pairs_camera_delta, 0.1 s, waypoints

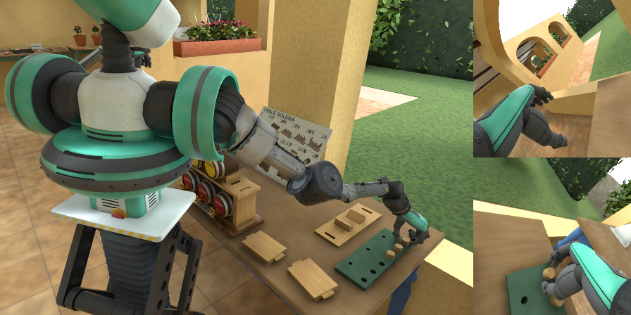R 562 272 1013, -2 90 44, 99 7 -10, 38, tips 15 20 125, 24 73 126, 6 74 125, -10 40 66, -21 39 59. L -392 -364 1290, -3 61 79, -22 77 -60, 81, tips 15 1 125, 21 -95 126, 4 -95 126, -13 -95 122, -27 -95 107. Base. Camera 712, 2 -90 -44

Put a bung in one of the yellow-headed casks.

R: rotation rx=-0.3 ry=+0.5 rz=+0.2 grip=-4 thumb thumb_x=+0 thumb_y=+4 thumb_z=-1 index index_x=+0 index_y=-4 index_z=-1 middle middle_x=+0 middle_y=-2 middle_z=+0 ring ring_x=+0 ring_y=+0 ring_z=+1 little little_x=+0 little_y=+0 little_z=+0 | L: position x=-1 y=-1 z=+0 rotation rx=-0.4 ry=+0.2 rz=-0.3 grip=+1 thumb thumb_x=+0 thumb_y=+0 thumb_z=+0 ring ring_x=+0 ring_y=+0 ring_z=+0 little little_x=+0 little_y=+0 little_z=+0 | base forward=+0 left=+0 turn_left=+0.1
